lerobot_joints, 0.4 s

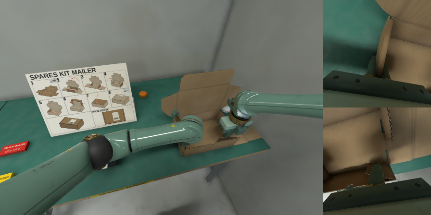R joints 95 51 -117 101 104 -74 60, 456 -287 861, -1 0 -100, 21 -98 0, 0. L joints 57 -6 -82 74 61 -110 125, 469 -75 822, 39 9 -92, 22 -98 -1, 9. Torso joints 344. Base. Head 0 47. Camera 143 1 1380, 68 0 -73, 0 -100 0
{"right_j1.pos": 95.1, "right_j2.pos": 51.1, "right_j3.pos": -117.0, "right_j4.pos": 100.8, "right_j5.pos": 104.1, "right_j6.pos": -74.0, "right_j7.pos": 59.9, "right_grip.pos": 0, "left_j1.pos": 57.4, "left_j2.pos": -6.0, "left_j3.pos": -81.7, "left_j4.pos": 73.8, "left_j5.pos": 61.2, "left_j6.pos": -109.5, "left_j7.pos": 125.1, "left_grip.pos": 8, "t1.pos": 344.2, "forward.pos": 0.0, "left.pos": 0.0, "turn_left.pos": 0.0, "pan.pos": 0.1, "tilt.pos": 46.9}

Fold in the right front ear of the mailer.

{"right_j1.pos": 100.8, "right_j2.pos": 53.4, "right_j3.pos": -114.4, "right_j4.pos": 94.8, "right_j5.pos": 114.6, "right_j6.pos": -82.1, "right_j7.pos": 51.9, "right_grip.pos": 0, "left_j1.pos": 57.1, "left_j2.pos": -6.4, "left_j3.pos": -83.0, "left_j4.pos": 72.7, "left_j5.pos": 59.1, "left_j6.pos": -108.5, "left_j7.pos": 125.7, "left_grip.pos": 0, "t1.pos": 343.9, "forward.pos": 0.0, "left.pos": 0.0, "turn_left.pos": 0.0, "pan.pos": 0.0, "tilt.pos": 47.0}
